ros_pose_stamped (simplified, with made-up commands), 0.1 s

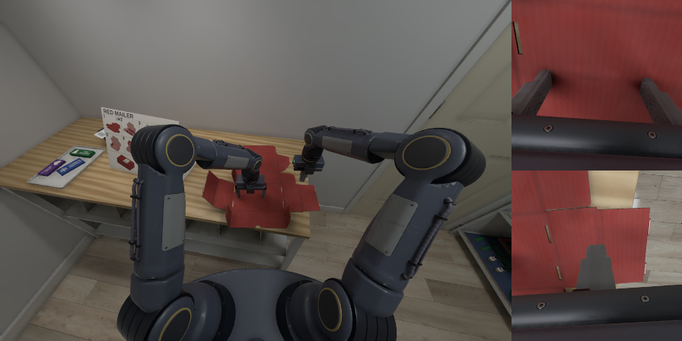R 514 -205 88, 0 3 -100, -1 -100 -3, 0. L 476 19 15, 0 0 -100, -1 -100 0, 100. Base. Head 0 49. Camera 50 -1 669, 66 0 -75, 0 -100 0
right_pose: {position: {x: 0.5143, y: -0.2048, z: 0.0879}, orientation: {x: -1.000, y: 0.005, z: 0.002, w: 0.013}}
right_gripper: {position: 0.0000}
left_pose: {position: {x: 0.4761, y: 0.0192, z: 0.0148}, orientation: {x: 1.000, y: -0.006, z: -0.001, w: 0.000}}
left_gripper: {position: 0.0999}
base: {forward: 0.0000, left: 0.0000, turn_left: 0.000}
head: {pan: -0.002, tilt: 0.849}

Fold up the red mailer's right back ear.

right_pose: {position: {x: 0.5622, y: -0.2137, z: 0.0740}, orientation: {x: -1.000, y: 0.005, z: -0.001, w: -0.008}}
left_pose: {position: {x: 0.4759, y: 0.0196, z: 0.0062}, orientation: {x: 1.000, y: -0.004, z: -0.001, w: 0.000}}
left_gripper: {position: 0.1000}
